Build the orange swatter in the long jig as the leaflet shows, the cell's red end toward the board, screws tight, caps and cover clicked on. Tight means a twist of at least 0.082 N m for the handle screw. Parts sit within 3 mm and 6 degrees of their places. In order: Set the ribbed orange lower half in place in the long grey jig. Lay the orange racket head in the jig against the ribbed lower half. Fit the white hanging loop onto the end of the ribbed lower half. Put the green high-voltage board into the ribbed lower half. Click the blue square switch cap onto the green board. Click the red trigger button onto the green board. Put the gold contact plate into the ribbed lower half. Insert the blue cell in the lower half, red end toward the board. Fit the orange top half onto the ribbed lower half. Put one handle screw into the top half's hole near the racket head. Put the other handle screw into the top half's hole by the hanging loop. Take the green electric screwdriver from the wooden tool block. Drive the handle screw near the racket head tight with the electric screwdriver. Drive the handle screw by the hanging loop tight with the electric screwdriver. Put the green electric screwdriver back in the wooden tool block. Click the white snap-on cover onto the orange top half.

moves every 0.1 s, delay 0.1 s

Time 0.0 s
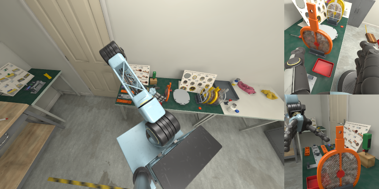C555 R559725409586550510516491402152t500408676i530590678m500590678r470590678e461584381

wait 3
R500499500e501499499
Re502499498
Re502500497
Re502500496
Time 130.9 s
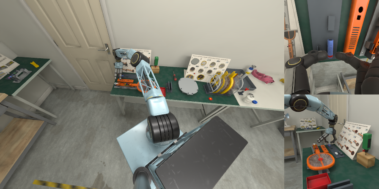C555 R436718483498598481489481403019t500477658i530625657m500520660r470625657e501615407

hold
R500500500
Re502502501
hold
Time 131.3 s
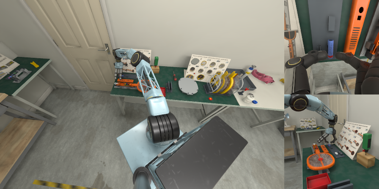C555 R436718483498598481489481402019t500477658i530625657m500520660r470625657e501615407

hold
hold
R500507500499499500500
R501514500
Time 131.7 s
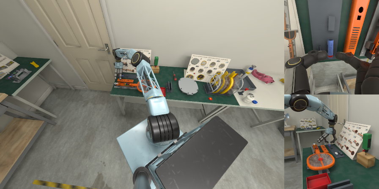C555 R436718483498598481489481402019t500477658i530625657m500520660r470625657e502615407

R501517499
R501512500t500502500m500498500
R501507500t500505500m500495500
Rt500505500
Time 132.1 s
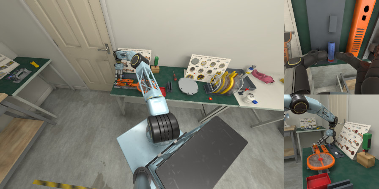C555 R436724483498598480490480402019t500478658i530625657m500520660r470625657e500620407

Rt500504500m500495500
Rt500504500m500499500
Rt500504500
Rt500500499i500499501m500496498r500499501
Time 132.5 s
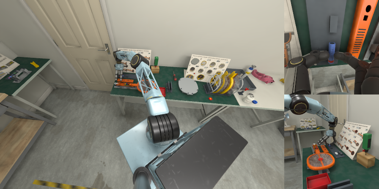C555 R436724483498598481490481402011t500482658i530625657m500516661r470625657e501620407

Rt500502497i500495505m500491496r500494505
Rt500505496i500493506m500487494r500493506
Ri500492506r500492506
Rt500507496i500491507m500487493r500492506
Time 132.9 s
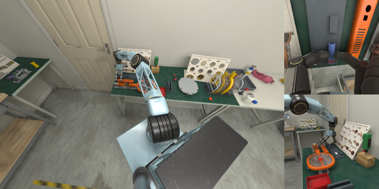C555 R436724483498598481490481402010t500482658i530620661m500515660r470620661e501620407

Ri500494504r500492506
Ri500497502r500492505
Rr500492505
Rt500506497r500492505
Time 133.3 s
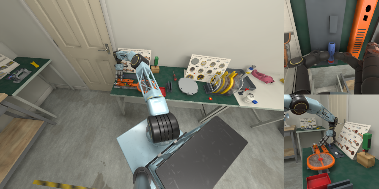C555 R436724483498598481490481402009t500483657i530606671m500515660r470610668e501620407

Ri500502498r500492505
Rr500492504
hold
Rr500495502
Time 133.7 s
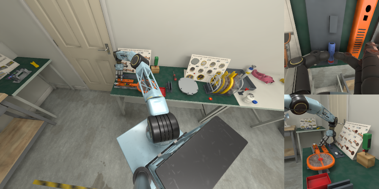C555 R436724483498598481490481402009t500483657i530603673m500515660r470600674e501620407

hold
hold
R500485499500503500500
R500468496500508499500
R502455491501518497500
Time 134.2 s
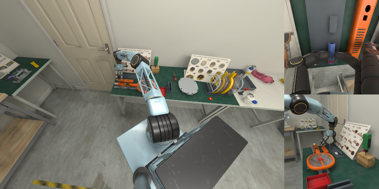C555 R436723483498598481489480403009t500483657i530602674m500515660r470596676e501618407

R503455485501528495500
R503464484501533494500e515454494
R503475483500534494500e510463493
R503488483500534494500e506470493
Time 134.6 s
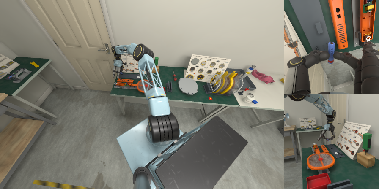C555 R437706478498599484455485412009t500482658i530602674m500514660r470596676e507598406

R504493483500534494500e504473493
R504497483501535494500
R503499484501535495500
R502499483501534496500
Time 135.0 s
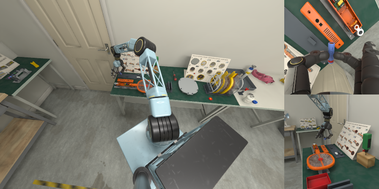C555 R439703471499599486417491445009t500482658i530602674m500514660r470596676e509586402

R503499483501534496500
R504499483501534495500
R503500483501534496500
R503500483501534496500
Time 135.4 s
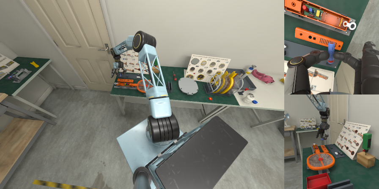C555 R440702464499599489400498491009t500482658i530602674m500514660r470596676e507576398

R504499484501535496500
R503499483501534497500
R503499483501534497500e492481487
R503499483501534497500e490482487
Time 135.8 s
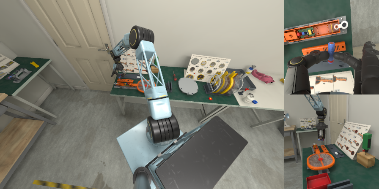C555 R441703457499600491408502540009t500482658i530602674m500514660r470596676e503567392

R503499484501535497500e488482486
R503499484502535497500
R504500483502534497500
R503501483501534498500
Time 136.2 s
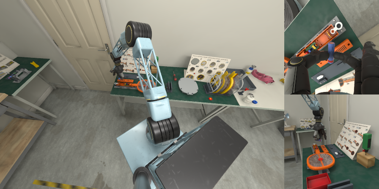C555 R442703451499600494439504579009t500482658i530602674m500515660r470596676e499559386

R503503483501534498500
R504508483501534498500
R503512484502533499500
R502517488502526499500
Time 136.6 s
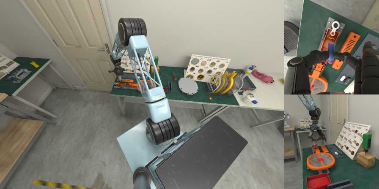C555 R444704444500600496484504599009t500482658i530602674m500515660r470596676e491554380

R502519492501516499500
R501514496500507500500
R500506499500502500500
hold
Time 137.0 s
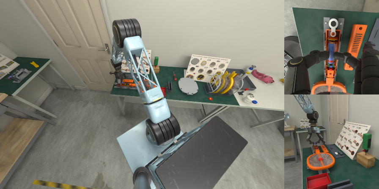C555 R445711440500600498511502599010t500482658i530602674m500515660r470596676e486555378

hold
hold
hold
R501502501
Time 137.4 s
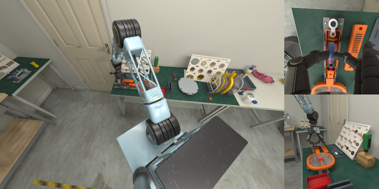C555 R444711440500600498511502599010t500482659i530602674m500515660r470596676e486555378

R501504502500501500500
R501504502
hold
hold
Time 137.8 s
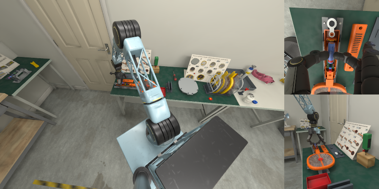C555 R445712441500600498512502599010t500482659i530602674m500515660r470596676e486556379

hold
R500505499
R500510499
R500513499
R500512500
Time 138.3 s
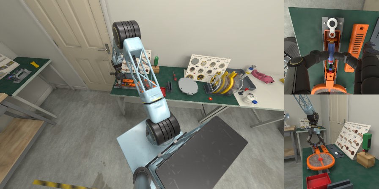C555 R444714441500600498512502599010t500482659i530602674m500514660r470596676e485557380

R501509499
Rt500509495m500490496r500499501
hold
R501503500500500501500
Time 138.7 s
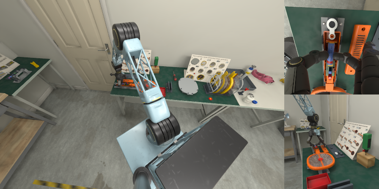C555 R444717441500600498512502599010t500481658i530602674m500514658r470596676e484559380

hold
hold
hold
Rt500506497i500505497m500491497
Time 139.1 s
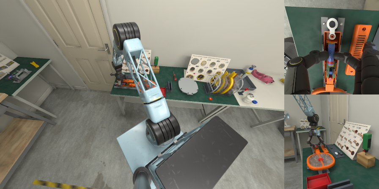C555 R444717441499600498512502599010t500481658i530602674m500515660r470595677e485559381

Rt500502499i500502499m500497499
Rt500499500i500501500m500500499
Ri500499500m500501500
Rt500499500
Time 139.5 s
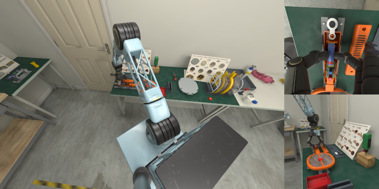C555 R444717441499600498512502599011t500480658i530602674m500515659r470595677e485559381

R501501500t500498500i500497502m500502500
Rt500497500i500501500m500504500r500505497
Ri500502499m500504500
Rt500498500i500505497
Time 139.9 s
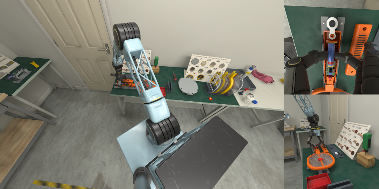C555 R445718441499600498512502599016t500478658i530602674m500518659r470597675e485559381

Rt500499500m500502501r500502499
R500499500t500501500
R500492500
R500484500
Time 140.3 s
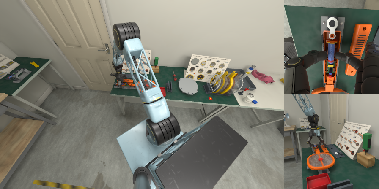C555 R445717441499600498512502599019t500477658i530606672m500520660r470600674e485559381

R500481500i500508494r500511494
R500484500i500512491m500499500r500517489
R500491500i500509493r500518488
Ri500514489r500513490
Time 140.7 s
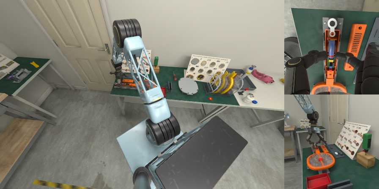C555 R445711441499600498512502599018t500478658i530611668m500520660r470613666e486555378

Ri500512490r500508494
Rr500505496
Rm500501500
Ri500505496
